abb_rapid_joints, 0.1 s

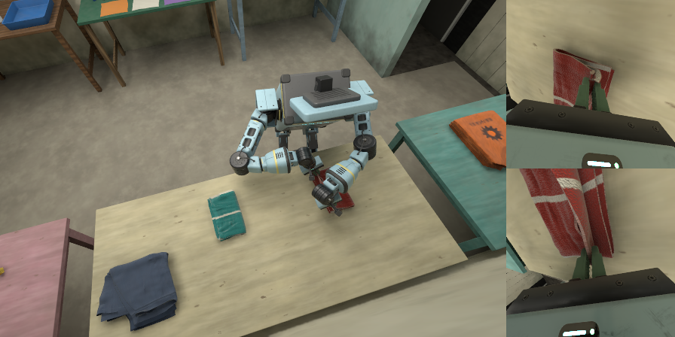R joints 117 33 -81 126 -93 70 -97, 393 -6 847, -1 47 -88, 16 -87 -47, 7. L joints 133 -9 -108 50 98 -107 65, 582 32 849, -8 47 -88, 15 -87 -47, 7. Torso joints 292. Base. Camera 1000 -369 2000, -50 1 -86, 9 99 -4
T_ROB_R: MoveAbsJ [116.6,33.2,-81.1,125.7,-92.6,69.6,-97.4], vmax, fine, tool0;
T_ROB_R: g_MoveTo 6.6;
T_ROB_L: MoveAbsJ [133.3,-8.9,-107.7,50.0,97.5,-107.2,65.1], vmax, fine, tool0;
T_ROB_L: g_MoveTo 7.5;
Set_torso [292.0];
Set_base [0.0,0.0,0.0];

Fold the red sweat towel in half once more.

T_ROB_R: MoveAbsJ [116.6,34.2,-81.0,125.9,-92.1,70.0,-98.2], vmax, fine, tool0;
T_ROB_R: g_MoveTo 5.0;
T_ROB_L: MoveAbsJ [133.0,-9.6,-107.2,49.2,97.2,-106.5,64.9], vmax, fine, tool0;
T_ROB_L: g_MoveTo 4.4;
Set_base [0.0,0.1,0.0];
